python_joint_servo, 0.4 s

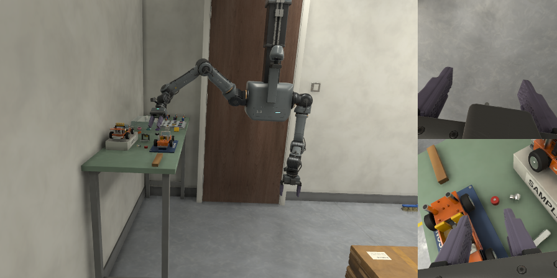R joints 146 38 115 87 54 4 -22, 429 -750 971, 72 -14 -68, -26 -96 -8, 46. L joints 6 -2 -18 88 -3 -94 21, 450 108 583, 0 0 -100, 0 -100 0, 94. Torso joints 286. Base. Camera 2078 -379 1325, -97 -2 -25, -3 100 5
right.servo_j([2.540, 0.657, 2.000, 1.516, 0.934, 0.073, -0.392])
right.gripper.move(0.046)
left.servo_j([0.111, -0.039, -0.313, 1.528, -0.049, -1.646, 0.363])
left.gripper.move(0.094)
torso.move(0.286)
base.move(0.000, 0.000, 0.000)

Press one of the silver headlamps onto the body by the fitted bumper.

right.servo_j([2.291, 0.577, 2.158, 1.250, 0.596, 0.309, 0.042])
right.gripper.move(0.028)
left.servo_j([0.108, -0.039, -0.312, 1.531, -0.049, -1.646, 0.363])
